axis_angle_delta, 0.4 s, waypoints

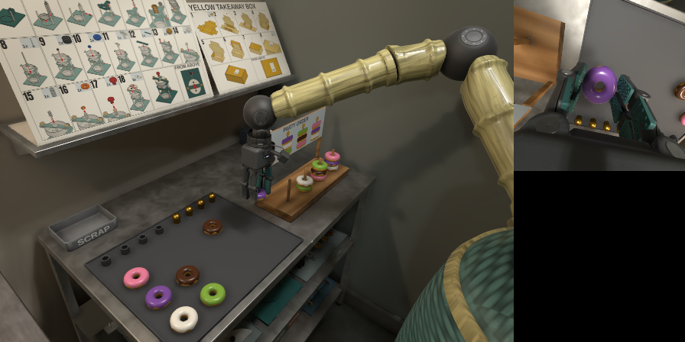R 704 25 143, 0 1 -100, -38 93 1, 49. Base. Camera 30 417 647, 75 -44 -49, -48 -87 4

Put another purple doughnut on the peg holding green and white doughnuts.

position: 4.6 -14.4 0.9; rotation: -0.80 0.60 -0.04 0.5; gripper: 4.8
base: 0.0 0.0 0.0
